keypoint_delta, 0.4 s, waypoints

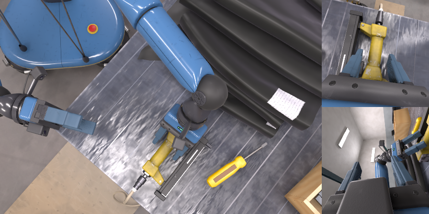R -167 692 79, 95 -17 -26, 16 99 -6, 70. L 18 843 39, -38 80 -47, -78 -1 63, 56. Camera 895, 0 99 17, 100 0 0

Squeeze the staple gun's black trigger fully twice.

R500500499501500503501500501 L512434516500501500500501500
